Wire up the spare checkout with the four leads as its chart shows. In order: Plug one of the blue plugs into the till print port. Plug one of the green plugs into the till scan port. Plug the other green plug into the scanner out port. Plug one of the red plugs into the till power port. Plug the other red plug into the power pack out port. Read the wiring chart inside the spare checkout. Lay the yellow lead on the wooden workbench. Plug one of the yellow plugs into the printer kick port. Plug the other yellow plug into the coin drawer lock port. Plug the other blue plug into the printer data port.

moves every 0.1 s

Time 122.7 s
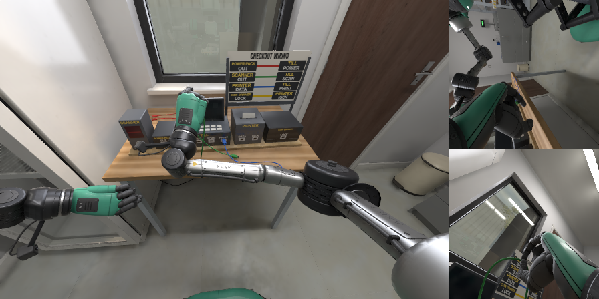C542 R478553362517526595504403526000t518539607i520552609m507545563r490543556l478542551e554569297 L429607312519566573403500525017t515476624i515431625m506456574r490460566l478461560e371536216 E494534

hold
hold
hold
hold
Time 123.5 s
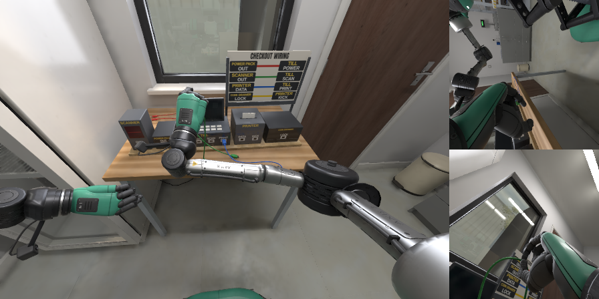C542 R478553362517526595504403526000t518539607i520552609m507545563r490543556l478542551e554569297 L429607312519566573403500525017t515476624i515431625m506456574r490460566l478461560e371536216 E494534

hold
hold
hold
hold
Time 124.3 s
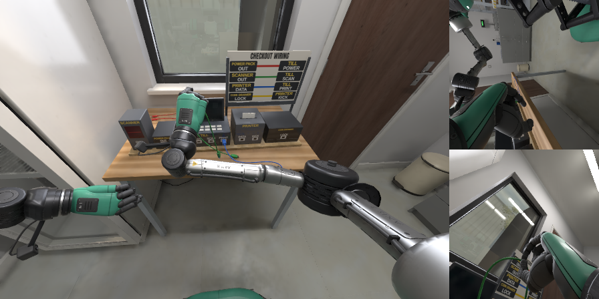C542 R478553362517526595504403526000t518539607i520552609m507545563r490543556l478542551e554569297 L429607312519566573403500525017t515476624i515431625m506456574r490460566l478461560e371536216 E494534

hold
hold
hold
hold
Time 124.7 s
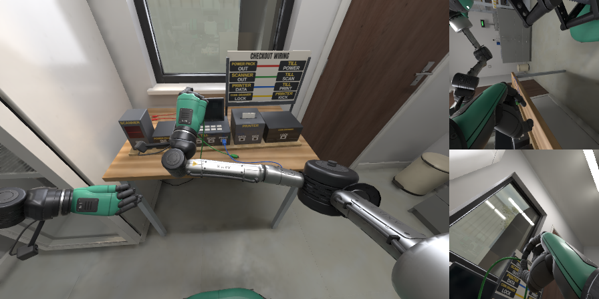C542 R478553362517526595504403526000t518539607i520552609m507545563r490543556l478542551e554569297 L429607312519566573403500525017t515476624i515431625m506456574r490460566l478461560e371536216 E494534

R493495498502499500500
R486489497505498500500
R481485496506497499500
R481485496506498499500
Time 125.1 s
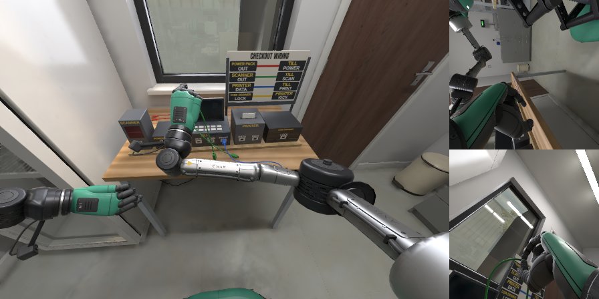C542 R474549361515521597503402521000t518539607i520552609m507545563r490543556l478542551e551568297 L429607312519566573403500525017t515476624i515431625m506456574r490460566l478461560e371536216 E494534

R481485496506498499500
R482485496506497499500
R484483497505497499500
R487481498505498500500e491489504
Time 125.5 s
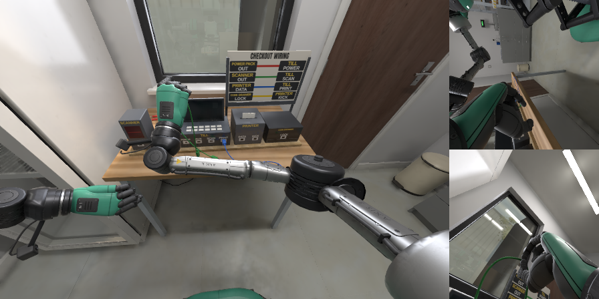C542 R466543360512513598501401513000t518539607i520552609m507545563r490543556l478542551e546565298 L429607312519566573403500525017t515476624i515431625m506456574r490460566l478461560e371536216 E494534

R494479498504499500500
R500478499503499500500
R505476500502500500500
R506476500502500500500
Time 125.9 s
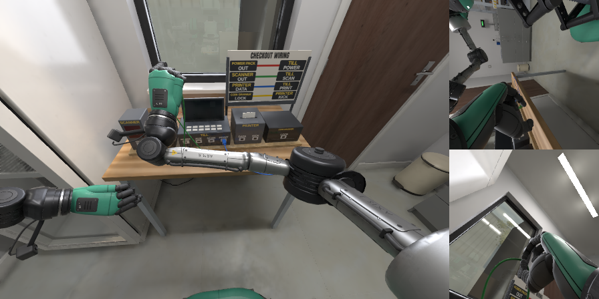C542 R465534360511509599501400509000t518539607i520552609m507545563r490543556l478542551e545561299 L429606312519566573403500525017t515476624i515431625m506456574r490460566l478461560e371536215 E494534

R507476500
R508477500501500500500e508489504
R510477499501500500500
R511477498
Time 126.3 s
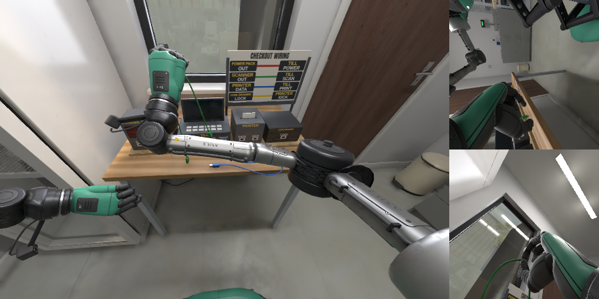C542 R468525360511507599501400507000t518539607i520552609m507545563r490543556l478542551e548558301 L429607312519566573403500525017t515476624i515431625m506456574r490460566l478461560e371536216 E494534

R511478498
R510479499
R506487499
R503495499
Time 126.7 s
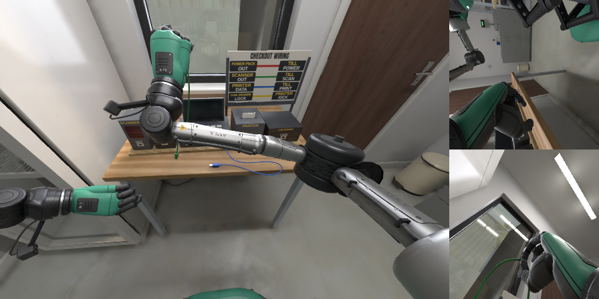C542 R472517359511507599501400507000t518539607i520552609m507545563r490543556l478542551e551555302 L429607312519566573403500525017t515476624i515431625m506456574r490460566l478461560e371536216 E494534

hold
hold
hold
hold
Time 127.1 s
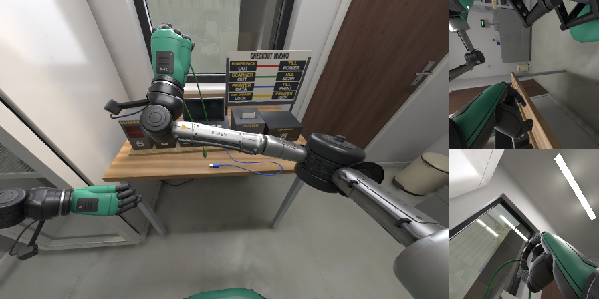C542 R472517359511507599501400507000t518539607i520552609m507545563r490543556l478542551e551555302 L429607312519566573403500525017t515476624i515431625m506456574r490460566l478461560e371536216 E494534

hold
hold
hold
hold
